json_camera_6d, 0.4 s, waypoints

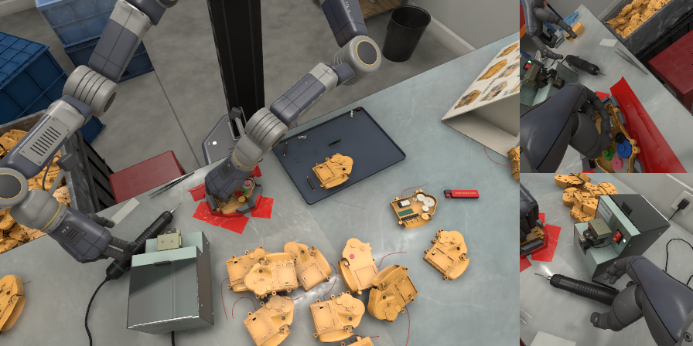R -309 139 696, 17 24 96, 73 62 -28, 60, tips 15 10 124, 23 84 125, 6 85 125, -10 40 66, -21 39 60. L -89 49 811, 3 51 86, 90 -40 20, 0, tips 17 -40 105, 20 -49 106, 7 -45 63, -10 -43 56, -22 -42 51. Base. Camera 738, -4 -51 -86
{"right": {"position": [-0.309, 0.139, 0.696], "rotation": [0.659, -0.749, 0.076, 0.734, 0.617, -0.283], "gripper": 0.060, "thumb": [0.015, 0.010, 0.124], "index": [0.023, 0.084, 0.125], "middle": [0.006, 0.085, 0.125], "ring": [-0.010, 0.040, 0.066], "little": [-0.021, 0.039, 0.060]}, "left": {"position": [-0.089, 0.049, 0.811], "rotation": [-0.444, -0.764, 0.469, 0.895, -0.397, 0.202], "gripper": 0.000, "thumb": [0.017, -0.040, 0.105], "index": [0.020, -0.049, 0.106], "middle": [0.007, -0.045, 0.063], "ring": [-0.010, -0.043, 0.056], "little": [-0.022, -0.042, 0.051]}, "base": [0.000, 0.000, 0.000]}

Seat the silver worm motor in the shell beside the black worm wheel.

{"right": {"position": [-0.309, 0.140, 0.696], "rotation": [0.658, -0.749, 0.075, 0.734, 0.617, -0.282], "gripper": 0.060, "thumb": [0.015, 0.010, 0.124], "index": [0.024, 0.085, 0.125], "middle": [0.006, 0.085, 0.125], "ring": [-0.010, 0.040, 0.066], "little": [-0.021, 0.040, 0.059]}, "left": {"position": [-0.087, 0.054, 0.819], "rotation": [-0.446, -0.762, 0.470, 0.894, -0.405, 0.192], "gripper": 0.000, "thumb": [0.020, -0.058, 0.094], "index": [0.023, -0.034, 0.095], "middle": [0.007, -0.045, 0.063], "ring": [-0.010, -0.042, 0.057], "little": [-0.022, -0.042, 0.051]}, "base": [0.000, 0.000, 0.000]}
